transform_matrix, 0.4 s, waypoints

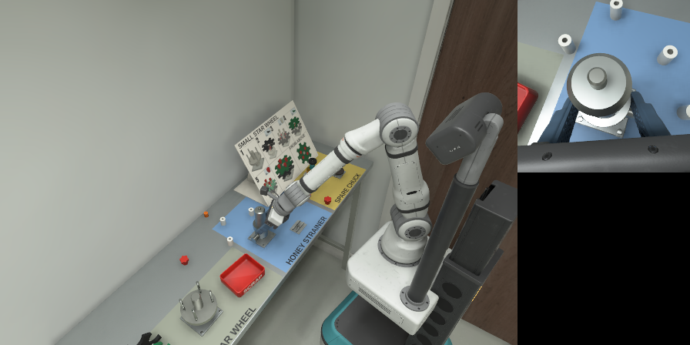R 447 335 930, 49 30 -82, 53 -85 1, 60. Base. Camera -219 884 1912, 59 -49 -65, -67 -74 -6
matrix: 0.689 0.534 0.490 0.447 0.439 -0.846 0.303 0.335 0.576 0.006 -0.817 0.930; gripper: 0.060
base: 0.000 0.000 0.000

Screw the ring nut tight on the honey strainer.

matrix: 0.695 0.528 0.488 0.447 0.435 -0.849 0.299 0.335 0.572 0.004 -0.820 0.930; gripper: 0.049
